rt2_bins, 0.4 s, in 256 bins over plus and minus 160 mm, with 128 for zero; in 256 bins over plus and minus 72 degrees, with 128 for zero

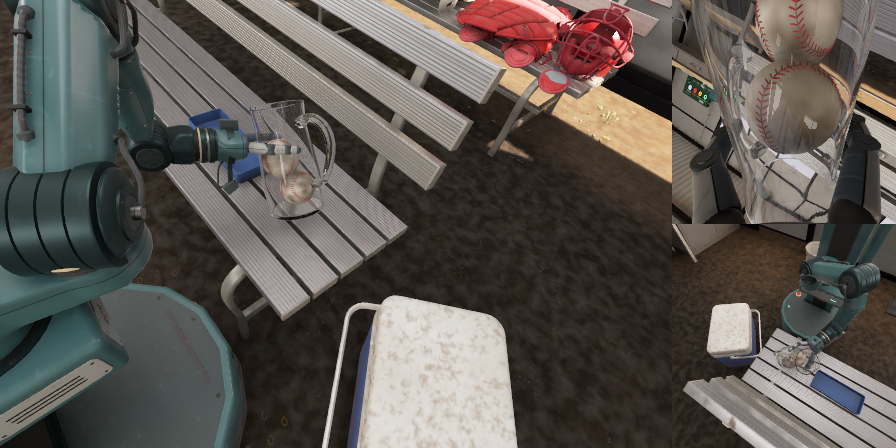R 525 105 532, 91 -34 -22, 18 83 -52, 96, tips 0 -52 123, 10 60 123, -10 57 124. Camera 247 -320 982, 43 40 -81, 76 -64 8

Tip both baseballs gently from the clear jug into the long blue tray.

0 126 139 122 102 134 135 57 128 127 129 128 127 128 128 128 128
